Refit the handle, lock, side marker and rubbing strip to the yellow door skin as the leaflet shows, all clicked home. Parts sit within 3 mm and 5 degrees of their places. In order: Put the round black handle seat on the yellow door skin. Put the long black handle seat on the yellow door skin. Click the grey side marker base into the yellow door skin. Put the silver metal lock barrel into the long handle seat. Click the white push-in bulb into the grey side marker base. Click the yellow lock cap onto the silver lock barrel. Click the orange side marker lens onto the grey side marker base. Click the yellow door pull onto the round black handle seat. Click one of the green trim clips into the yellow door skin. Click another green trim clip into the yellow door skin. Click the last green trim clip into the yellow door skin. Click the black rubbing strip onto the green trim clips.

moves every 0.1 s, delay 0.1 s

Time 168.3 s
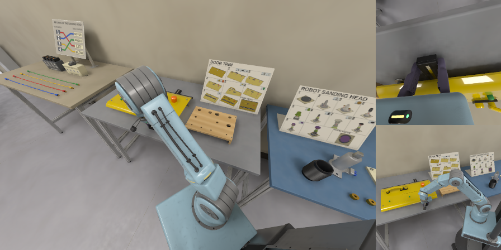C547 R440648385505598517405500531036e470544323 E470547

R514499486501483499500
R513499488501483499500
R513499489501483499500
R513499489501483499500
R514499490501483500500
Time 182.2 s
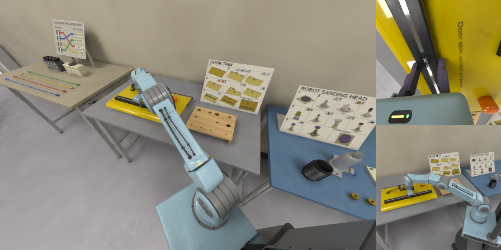C547 R425635427486599506537500593036e469573353 E470547

R500497500
hold
hold
R500497500500500499510
hold
hold
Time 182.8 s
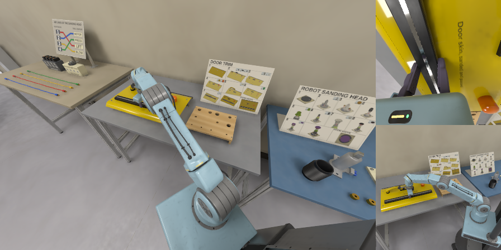C547 R425635427487599505537500593036e469572353 E470547

hold
R501501500
R501500502
R502496503
R502489502
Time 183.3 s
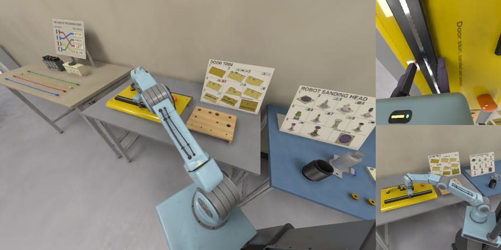C547 R425634427487599506537499593046e469573353 E470547

R499478499500500501500
R495468497501500504500
R489464495503500508500
R484465491505500511500
R480470489505500513500
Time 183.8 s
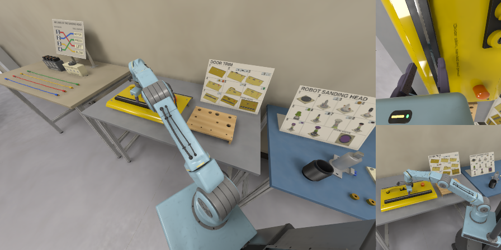C547 R423621427481598508537500593046e471568351 E470547

R479473489505500515500
R480478490506500515500
R480479489506500515500
R481482489506500514500
R484486492505500512500
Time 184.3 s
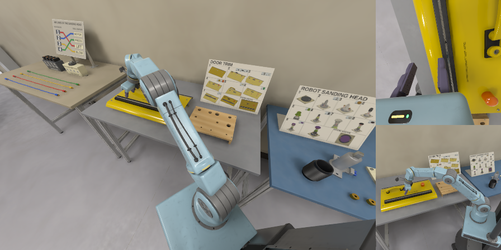C547 R412607421457588517537500593046e476554342 E470547

R488490493503500509500
R495496497
hold
hold
hold
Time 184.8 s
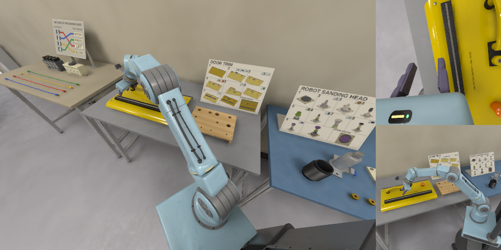C547 R407603418446581522537500593046e478549339 E470547

hold
hold
hold
hold
hold
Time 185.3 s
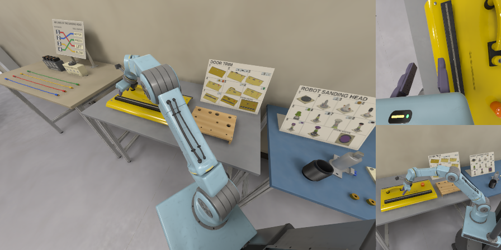C547 R407603418446581522537500593046e478549339 E470547

hold
hold
hold
hold
hold
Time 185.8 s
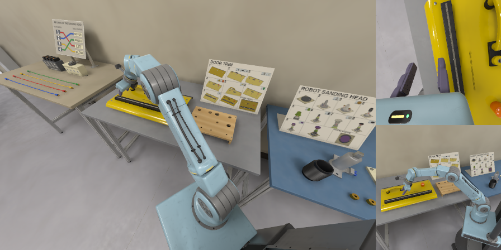C547 R407603418446581522537500593046e478549339 E470547

done
